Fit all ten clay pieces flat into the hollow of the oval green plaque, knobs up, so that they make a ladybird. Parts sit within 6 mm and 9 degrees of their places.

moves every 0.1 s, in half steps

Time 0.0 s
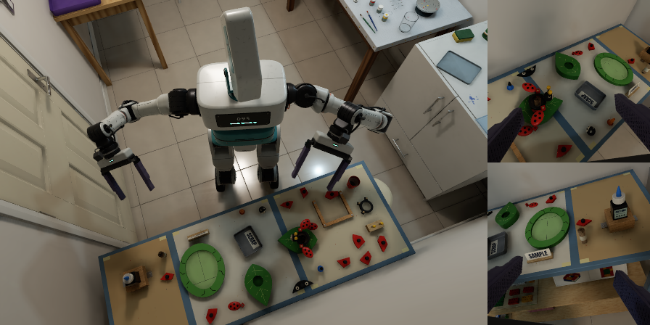C567 R391775336537566434408536485128e367783434 L553750335461567437408470526128e627759401

hold
B500500497
B502500489
B503500477
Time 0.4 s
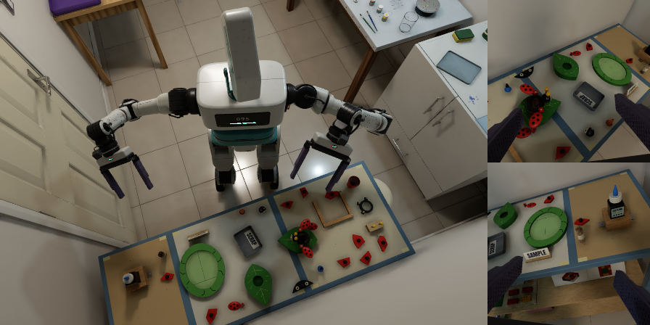C567 R389775338535565433408536487128e367783436 L551750334459567438409470528128e626759399

B505500466
R497500501 L498500499 B506500456
L498500499 B507500447
R499500502 L498500499 B508499440
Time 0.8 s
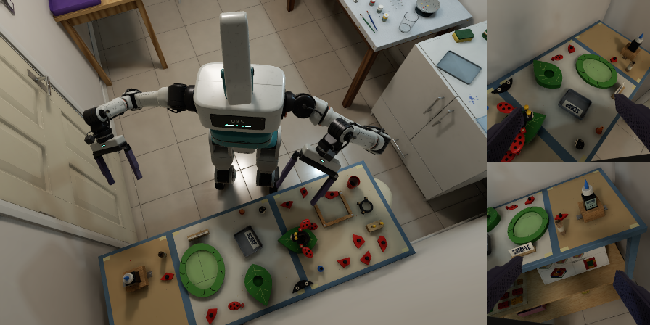C567 R375775351525565429407536500128e369784450 L536750323450567444414470541128e620759379

B509499434
L498500499 B510499429
B510500426
B510500424
